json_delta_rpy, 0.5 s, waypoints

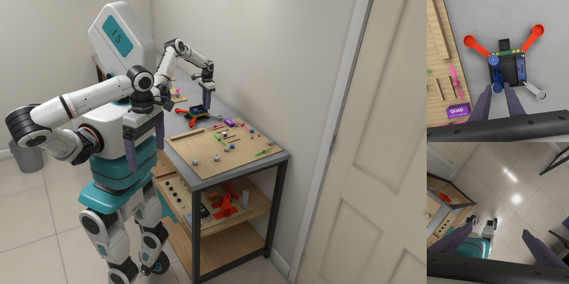R 318 -194 403, 0 0 -100, 0 -100 0, 128. L 18 764 85, 0 0 -100, -83 55 0, 32. Base. Camera 881 -875 1020, -37 75 -54, 89 46 3

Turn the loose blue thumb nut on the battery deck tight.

{"right": {"position": {"x": -0.1, "y": 0.0, "z": 0.1}}, "left": {"position": {"x": -0.1, "y": 0.0, "z": -0.1}, "rotation": {"roll": 0.0, "pitch": 0.0, "yaw": -0.5}, "grip": 0.00}, "base": {"forward": 0.1, "left": -0.1, "turn_left": 0.0}}
